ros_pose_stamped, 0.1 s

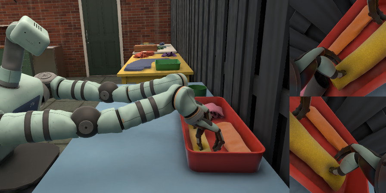R 809 -74 37, -1 0 -100, 100 -1 -1, 30, tips 13 17 104, 18 60 106, 3 60 106. L 815 94 37, 0 0 -100, -100 0 0, 28, tips 13 -19 104, 18 -59 105, 3 -60 105. Base. Camera 640 -767 425, -5 96 -29, 100 4 -4
right_pose: {position: {x: 0.8090, y: -0.0744, z: 0.0365}, orientation: {x: -0.711, y: -0.703, z: 0.004, w: 0.003}}
right_gripper: {position: 0.0304}
right_thumb: {thumb_x: 0.0126, thumb_y: 0.0169, thumb_z: 0.1042}
right_index: {index_x: 0.0178, index_y: 0.0598, index_z: 0.1056}
right_middle: {middle_x: 0.0033, middle_y: 0.0599, middle_z: 0.1055}
left_pose: {position: {x: 0.8146, y: 0.0943, z: 0.0368}, orientation: {x: 0.705, y: -0.709, z: 0.001, w: 0.001}}
left_gripper: {position: 0.0284}
left_thumb: {thumb_x: 0.0129, thumb_y: -0.0185, thumb_z: 0.1041}
left_index: {index_x: 0.0177, index_y: -0.0593, index_z: 0.1053}
left_middle: {middle_x: 0.0033, middle_y: -0.0597, middle_z: 0.1050}
base: {forward: 0.0000, left: 0.0000, turn_left: 0.000}

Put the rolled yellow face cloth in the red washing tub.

right_pose: {position: {x: 0.8094, y: -0.0743, z: 0.0362}, orientation: {x: -0.711, y: -0.703, z: 0.004, w: 0.003}}
right_gripper: {position: 0.0278}
right_thumb: {thumb_x: 0.0126, thumb_y: 0.0199, thumb_z: 0.1042}
right_index: {index_x: 0.0178, index_y: 0.0599, index_z: 0.1056}
right_middle: {middle_x: 0.0034, middle_y: 0.0592, middle_z: 0.1056}
left_pose: {position: {x: 0.8142, y: 0.0942, z: 0.0370}, orientation: {x: 0.705, y: -0.709, z: 0.001, w: 0.001}}
left_gripper: {position: 0.0277}
left_thumb: {thumb_x: 0.0129, thumb_y: -0.0195, thumb_z: 0.1051}
left_index: {index_x: 0.0176, index_y: -0.0592, index_z: 0.1053}
left_middle: {middle_x: 0.0033, middle_y: -0.0598, middle_z: 0.1050}
base: {forward: 0.0001, left: 0.0000, turn_left: 0.000}
